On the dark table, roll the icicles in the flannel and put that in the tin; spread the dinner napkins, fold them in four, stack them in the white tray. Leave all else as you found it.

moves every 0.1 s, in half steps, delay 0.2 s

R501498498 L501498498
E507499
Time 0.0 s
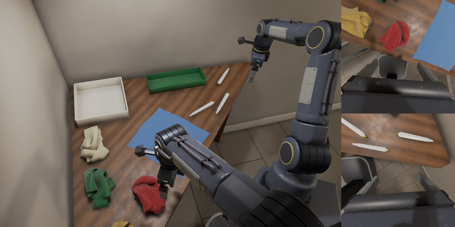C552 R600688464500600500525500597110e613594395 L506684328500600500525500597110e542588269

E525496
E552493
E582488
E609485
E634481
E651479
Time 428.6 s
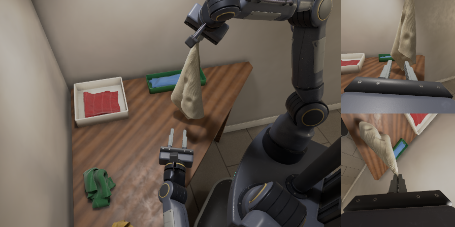C552 R524612416489582557415463538002e600582414 L514679373508500600600500492034e517665238

hold
hold
hold
hold
hold
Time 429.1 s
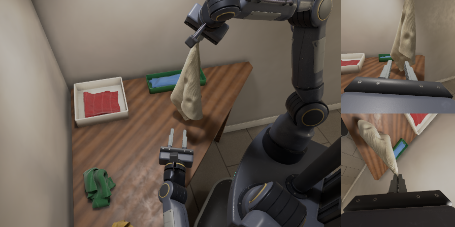C552 R524612416489582557415463538002e600582414 L514679373508500600600500492034e517665238

hold
hold
hold
hold
hold
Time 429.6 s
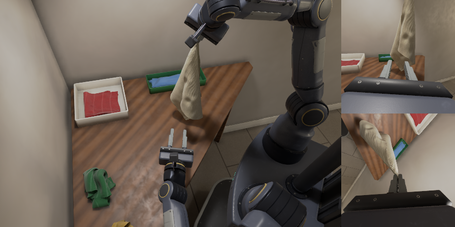C552 R524612416489582557415463538002e600582414 L514679373508500600600500492034e517665238

hold
hold
hold
hold
hold
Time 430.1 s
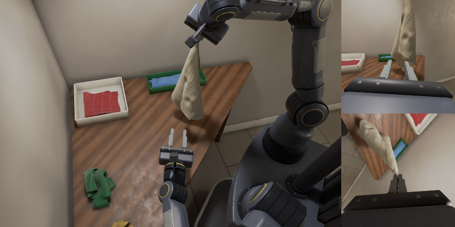C552 R524612416489582557415463538002e600582414 L514679373508500600600500492034e517665238

hold
hold
hold
hold
hold
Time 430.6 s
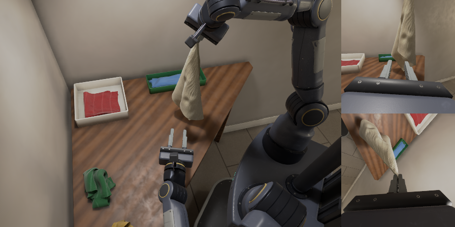C552 R524612416489582557415463538002e600582414 L514679373508500600600500492034e517665238

hold
hold
hold
hold
hold
hold
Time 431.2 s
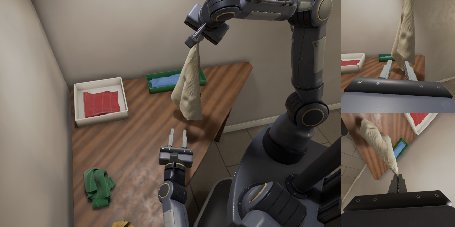C552 R524612416489582557415463538002e600582414 L514679373508500600600500492034e517665238

hold
hold
hold
hold
hold
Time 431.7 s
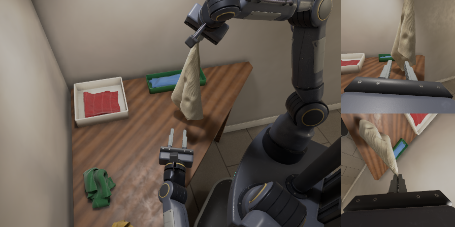C552 R524612416489582557415463538002e600582414 L514679373508500600600500492034e517665238

hold
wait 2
R503498501502494499500
R503498501505488497500
R501498502510480497500
R499498503511472496500
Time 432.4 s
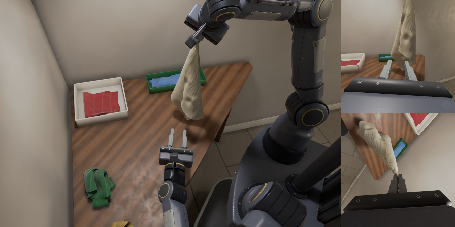C552 R524612416489581557414463536002e600582414 L514679373508500600600500492034e517665238

R499498503513470495500
R501498502513470495500
R499498503513470495500
R499498503513468495500
R499498503513470495500
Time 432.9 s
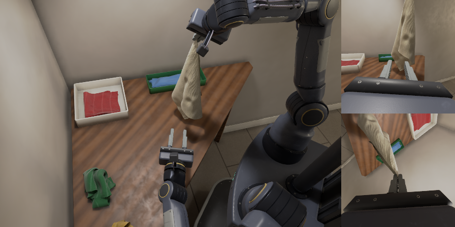C552 R523612416477575562407465507002e607581415 L514679373508500600600500492034e517665238

R501498502513470495500
R499498503513468495500
R499498503513468495500
R501498502511470496500
R500498500512470498500
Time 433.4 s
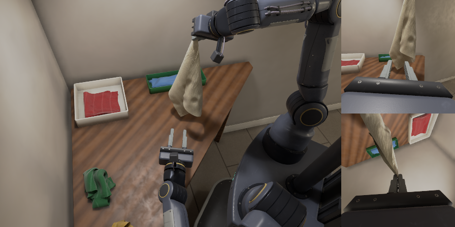C552 R522611417463569562407471478002e613580416 L514679373508500600600500492034e517665238

R501498502513470499500
R501498502514468501500
R501496502514470501500
R499498503514470501500
R499498503514470501500
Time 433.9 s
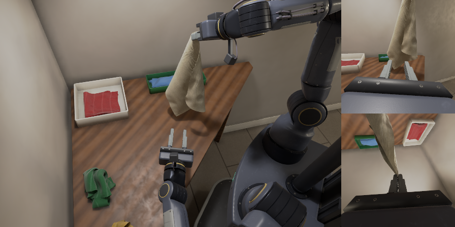C552 R522611417447562558417477448002e624579416 L514679373508500600600500492034e517665238

R501498502514468501500
R501498502514468501500
R499496503514470501500
R498496501514470501500
R501498502514470501500
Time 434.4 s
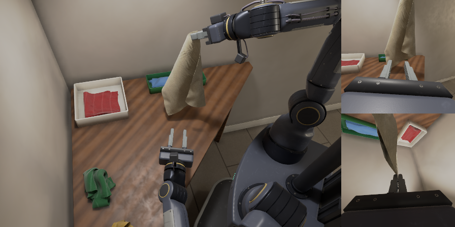C552 R521611418430554547439487422002e638579413 L514679373508500600600500492034e517665238

R501498502514470501500
R501498502513472502500
R500498500510476501500
R503498501507484501500
R503498501
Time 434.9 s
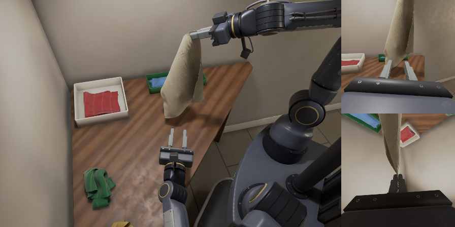C552 R520611418418548532462498407002e646579408 L514679373508500600600500492034e517665239

hold
hold
hold
hold
hold
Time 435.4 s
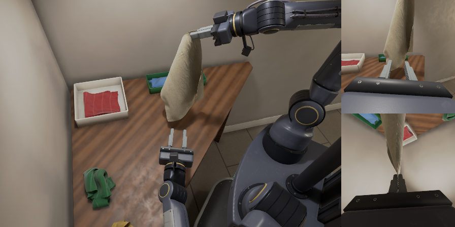C552 R520611418417547529467500406002e647579408 L514679373508500600600500492034e517665239

hold
hold
hold
hold
hold
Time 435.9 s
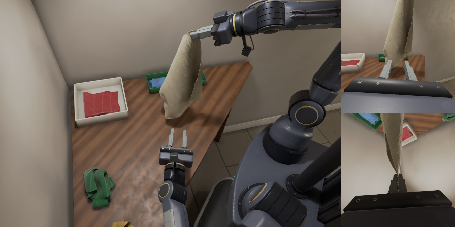C552 R520611418417547529467500406002e647579408 L514679373508500600600500492034e517665239

hold
hold
hold
hold
hold
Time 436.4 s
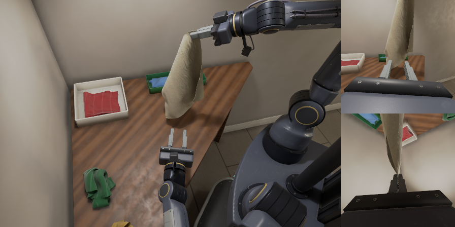C552 R520611418417547529467500406002e647579408 L514679373508500600600500492034e517665239

hold
hold
hold
hold
hold
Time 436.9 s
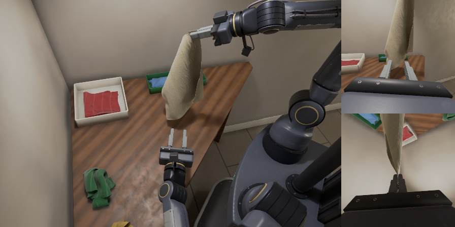C552 R520611418417547529467500406002e647579408 L514679373508500600600500492034e517665239

hold
hold
hold
hold
hold
